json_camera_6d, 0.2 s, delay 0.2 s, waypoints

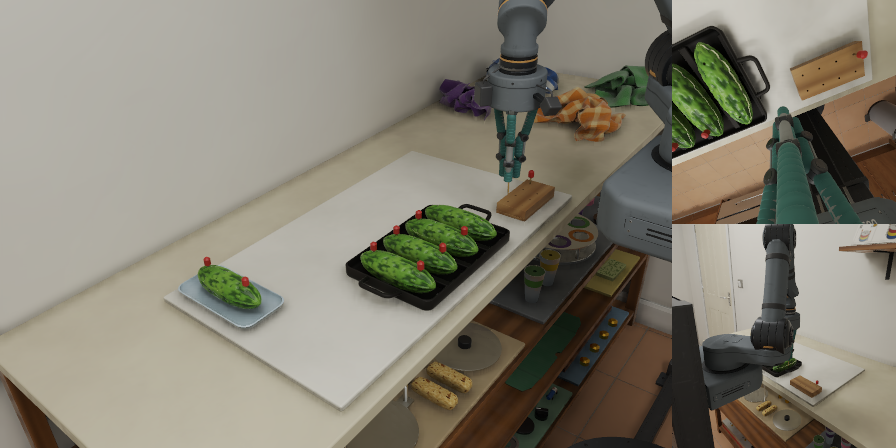R 328 -98 1193, 7 85 52, 36 -50 79, 11. Base. Camera 671, -6 -86 -51
{"arm": {"position": [0.328, -0.098, 1.193], "rotation": [-0.932, -0.130, 0.338, 0.356, -0.505, 0.786], "gripper": 0.011}, "base": [0.000, 0.000, 0.000]}

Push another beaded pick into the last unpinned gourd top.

{"arm": {"position": [0.276, -0.068, 1.150], "rotation": [-0.933, -0.133, 0.333, 0.354, -0.500, 0.790], "gripper": 0.007}, "base": [0.000, 0.001, 0.000]}
